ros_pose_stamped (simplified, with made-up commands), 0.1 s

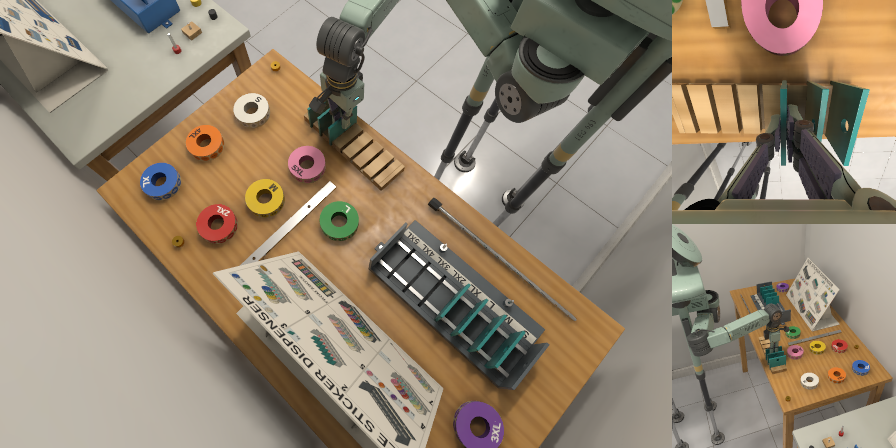R 498 -290 69, 0 0 -100, -5 -100 0, 5. Base. Camera 896 109 904, -22 -26 -94, -70 72 -3
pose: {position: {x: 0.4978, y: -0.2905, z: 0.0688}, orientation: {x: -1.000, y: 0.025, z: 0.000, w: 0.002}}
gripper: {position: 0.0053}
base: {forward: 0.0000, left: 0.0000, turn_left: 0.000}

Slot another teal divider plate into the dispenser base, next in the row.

pose: {position: {x: 0.4978, y: -0.2905, z: 0.0758}, orientation: {x: -1.000, y: 0.025, z: 0.000, w: 0.002}}
gripper: {position: 0.0000}
